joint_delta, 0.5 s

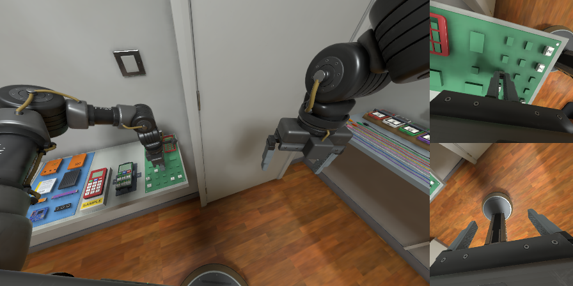R joints 136 27 -97 133 -70 39 -159, 353 -158 320, 0 0 -100, 0 -100 0, 110. L joints 99 34 -121 95 -63 5 -96, 540 292 26, 0 0 -100, -91 -41 0, 10. Torso joints 823. Camera 132 6 594, 72 5 -69, 7 -100 0

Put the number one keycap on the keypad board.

R500498501500500500502500 L527538500532483506490496
